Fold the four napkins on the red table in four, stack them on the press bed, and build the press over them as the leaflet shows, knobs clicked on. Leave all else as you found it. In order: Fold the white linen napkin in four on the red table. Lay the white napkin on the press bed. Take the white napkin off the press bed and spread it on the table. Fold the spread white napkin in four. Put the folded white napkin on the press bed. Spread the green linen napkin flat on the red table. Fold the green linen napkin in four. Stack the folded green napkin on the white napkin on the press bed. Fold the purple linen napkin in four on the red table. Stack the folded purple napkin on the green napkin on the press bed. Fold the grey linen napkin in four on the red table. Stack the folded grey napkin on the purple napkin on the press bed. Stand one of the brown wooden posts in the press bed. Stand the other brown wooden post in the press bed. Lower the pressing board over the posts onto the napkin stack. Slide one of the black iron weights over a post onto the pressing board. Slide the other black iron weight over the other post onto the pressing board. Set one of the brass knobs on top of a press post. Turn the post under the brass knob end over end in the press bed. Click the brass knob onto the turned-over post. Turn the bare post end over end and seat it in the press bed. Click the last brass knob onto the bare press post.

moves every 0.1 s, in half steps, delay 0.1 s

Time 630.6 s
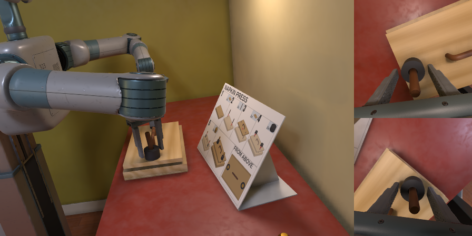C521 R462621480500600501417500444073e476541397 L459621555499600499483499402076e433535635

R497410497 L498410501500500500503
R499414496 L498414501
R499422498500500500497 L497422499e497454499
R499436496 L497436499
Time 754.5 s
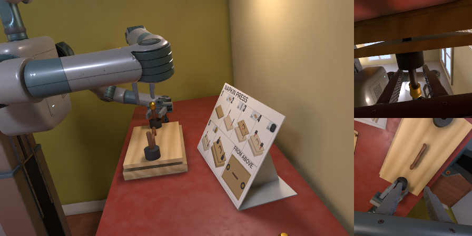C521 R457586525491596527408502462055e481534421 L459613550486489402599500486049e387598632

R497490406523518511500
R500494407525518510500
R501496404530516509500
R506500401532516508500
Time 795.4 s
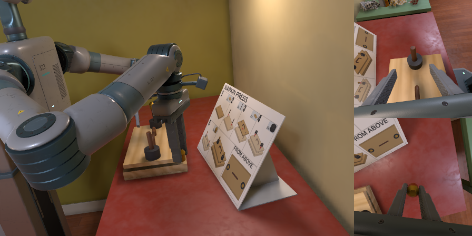C521 R489596422501600499459500409029e446546351 L462603499506571429400500491084e434569627

R444496602501510502500e553480549
R448496600501512502500e555486555
R450496602501514502500e558494565
R453498603503514501500e559500573
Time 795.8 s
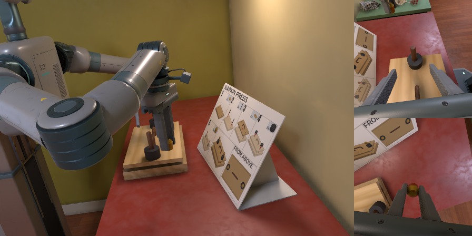C521 R480596438500600499453499412029e455544360 L462603499506571429400500491084e434569627

R456498604502514499500e560482575
R456500604500514500500e560480583
R458500605500514500500e560482587
R460502605500514500500
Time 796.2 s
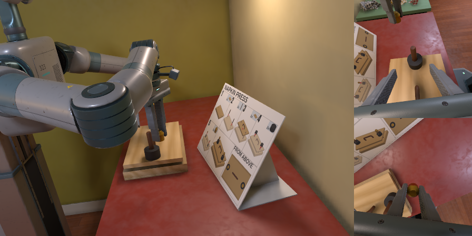C521 R474596456500600499446499416029e465541373 L462603499506571429400500491084e434569627

R465502601502514499500
R469502593503512501500
R475502576503510501500
R482502559500508500500
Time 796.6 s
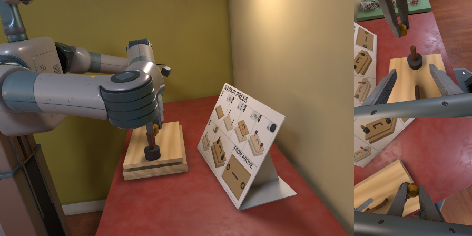C521 R469597471500600499440500420029e473542388 L462603499506571429400500491084e434569627

R489500536
hold
hold
hold
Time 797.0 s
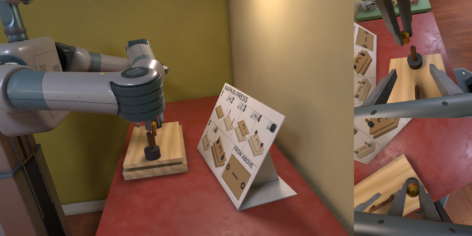C521 R468597476500600499438500421029e475542393 L462603499506571429400500491084e434569627

hold
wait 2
R499500496
hold
hold
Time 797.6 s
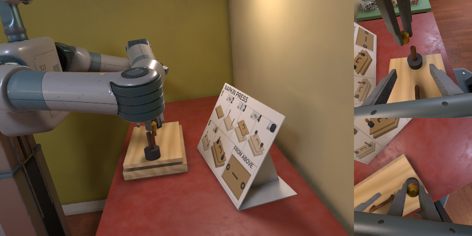C521 R468597476500600499438500421029e475542393 L462603499506571429400500491084e434569627

hold
hold
R494498502
R487498506
R482500510503500501500
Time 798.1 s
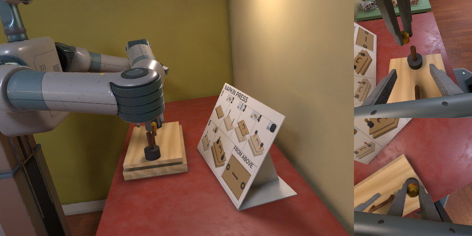C521 R467597476500600499438500421029e475542394 L462603499506571429400500491084e434569627

R477500512
R477502514
R479502513 L497498499
R482504510
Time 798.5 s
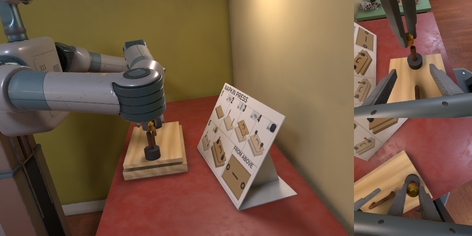C521 R464598479500600500438500421029e475543396 L462603499506571429400500491084e434569627

R486504509
R489506506
R493506504
R494506502
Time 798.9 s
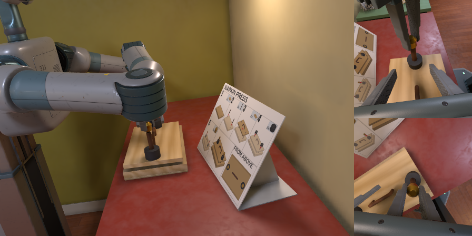C521 R462599480500600500438500421029e476544397 L462603499506571429400500491084e434569627

R496502499
hold
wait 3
R497500499
R497504499
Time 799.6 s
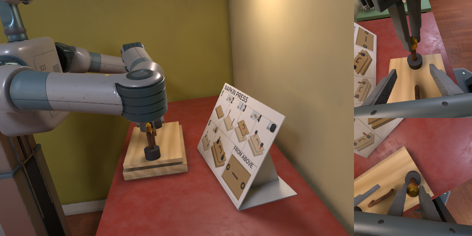C521 R462600480500600500438500421029e476544398 L462603499506571429400500491084e434569627

R497506499
R497506499
R499506498
R499506498
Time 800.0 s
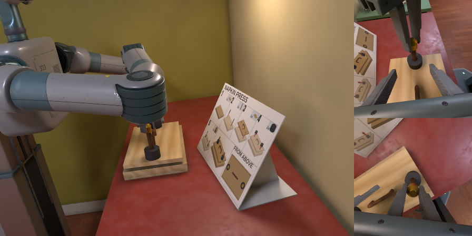C521 R462601480500600500438500421029e476545398 L462603499506571429400500491084e434569627

R497508499
R497508499
R498508501
R498506501
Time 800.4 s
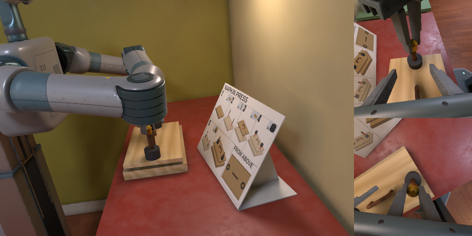C521 R462602480500600500438500421029e476546397 L462603499506571429400500491084e434569627

R500506500
R500506500
R500506500
R498506501
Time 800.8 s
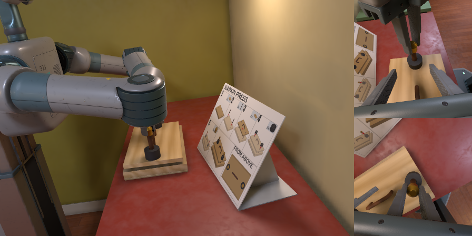C521 R462604480500600500438500421029e476547398 L462603499506571429400500491084e434569627

R498506501
R497508499
R497510499
R497498499
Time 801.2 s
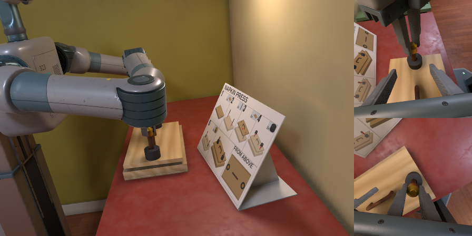C521 R462604481500600500438500421029e476547398 L462603499506571429400500491084e434569627

hold
hold
hold
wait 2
R497502497
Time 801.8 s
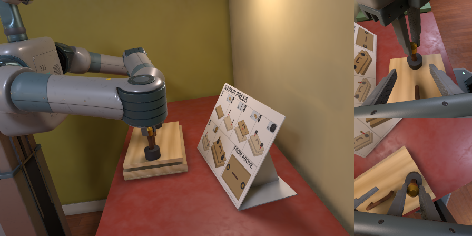C521 R462604481500600500438500421029e476547398 L462603499506571429400500491084e434569627

R497506497
R497512499
R497518499
R497522499
R497526497
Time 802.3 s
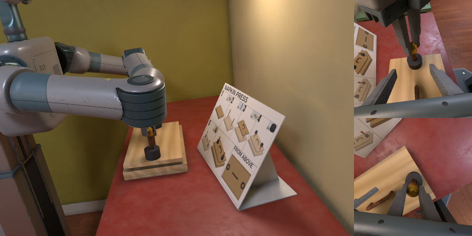C521 R462604481500600500438501421029e475547398 L462603499506571429400500491084e434569627

R497526497
R497526497
R497528497
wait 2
R497530497
hold
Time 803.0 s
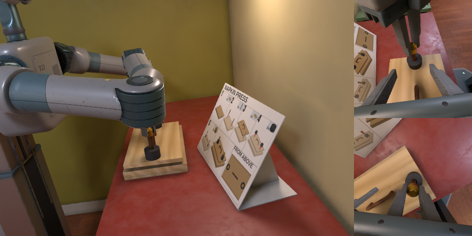C521 R462604481500600501438501421029e475548398 L462603499506571429400500491084e434569627

hold
R497528497
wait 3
R499530496
hold
hold
R496528495
hold
R496530495
hold
hold
R499510496500500500500
R497516497
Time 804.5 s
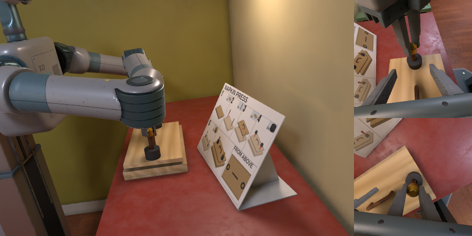C521 R462604481501600501438501421029e475548398 L462603499506571429400500491084e434569627

R497514497
R497510497498500501500
R497506497
R497500497
R497496497
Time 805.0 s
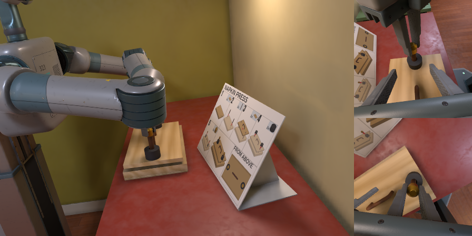C521 R462604481500600501438501421029e475548398 L462603499506571429400500491084e434569627

R497492497
R497488497
R497484497
R497484497
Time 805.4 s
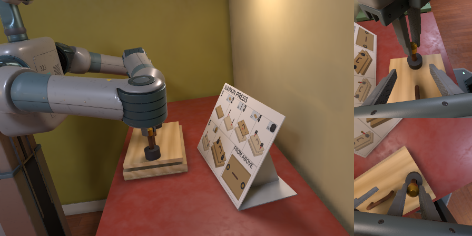C521 R462603481500600501438501421029e476547398 L462603499506571429400500491084e434569627

R497484497
R497484497
R497486497
R497490497
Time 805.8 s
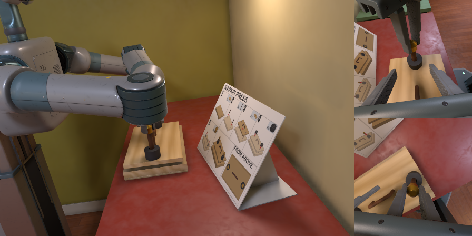C521 R462601481500600501438501421029e476545398 L462603499506571429400500491084e434569627

hold
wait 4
R497502497
R497504497
R497508497
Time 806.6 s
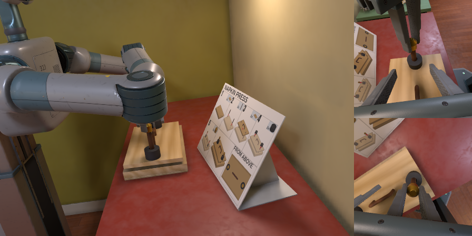C521 R462600481501600501438501421029e476545398 L462603499506571429400500491084e434569627

R497508497
R497510497
R497510497
R497510497
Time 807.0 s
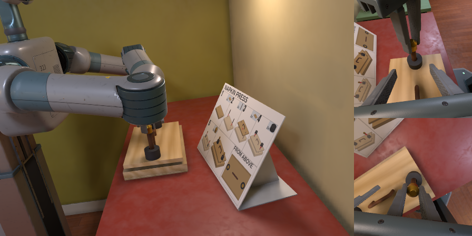C521 R462602481501600501438501421029e476546398 L462603499506571429400500491084e434569627

R497510497
R497510497
R497510497
R497508497496502501500
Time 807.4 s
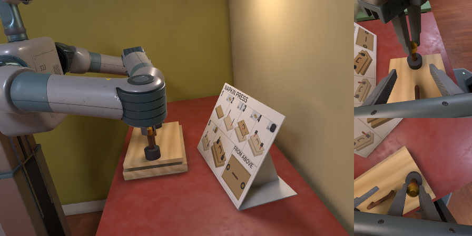C521 R462604481501600501438501421029e475547397 L462603499506571429400500491084e434569627

R497508497
R497508497
R497510497
R497498499500500500500
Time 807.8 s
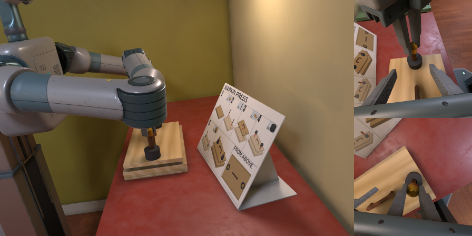C521 R462604481501600501438501422029e475548398 L462603500506570429400500491084e434569627

R497498497
hold
R499498496499500503500
hold
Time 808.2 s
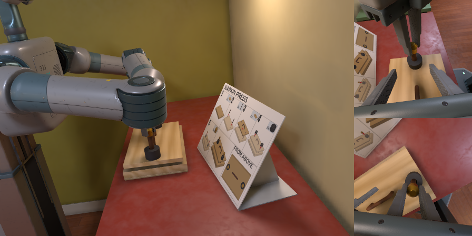C521 R462604481501600501438501422029e475548397 L462603499506571429400500491084e434569627

R497498499498500501500
R497498497496500501526
hold
hold
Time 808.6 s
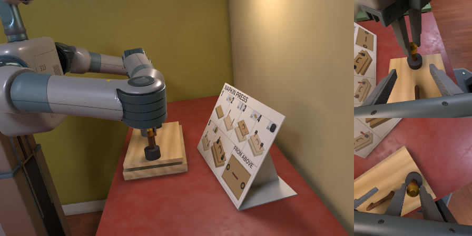C521 R462604481500600500438500422055e476547398 L462603499506571429400500491084e434569627

hold
hold
hold
R497480499500500500504 L498480507500500500503
R497458499502500499513 L497462516500500500505
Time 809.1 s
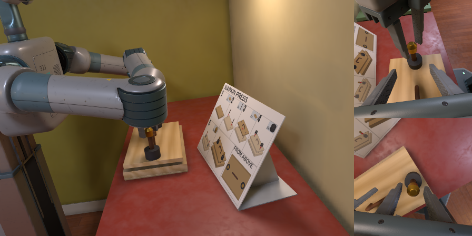C521 R462604480500600499438499422055e476547398 L462603499506571429400500491084e434569627

R497434499 L498440530
R497422499504498499505e503436497 L496430544502500499506
R499428496501492497500e503434490 L498432556
R501440491501484497503 L499442564502502499500
